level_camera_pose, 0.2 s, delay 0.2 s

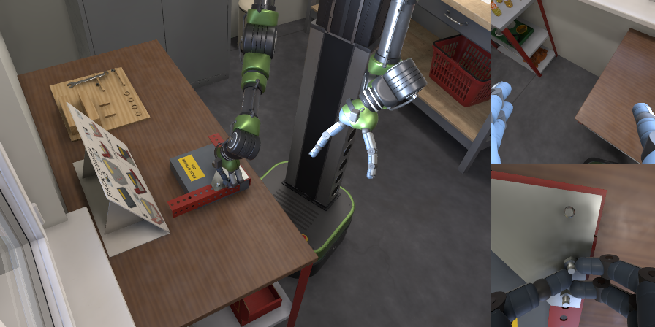R -10 1166 966, 1 100 -2, 68 -2 -73, 0, tips 0 -10 129, 12 11 131, -12 3 128. L 270 818 752, -27 77 -58, -85 11 52, 126, tips 0 75 145, 12 -74 147, -12 -74 147. Base. Camera 1229, 3 74 67, 100 -4 0
R498792491501600498568498427000t500500500i500500500m500500500 L568704438473577442415511552126t500500500i500500500m500500500 B500500500

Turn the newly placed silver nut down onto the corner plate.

R497792493500600500489500401000t500501499i500499499 L567704438
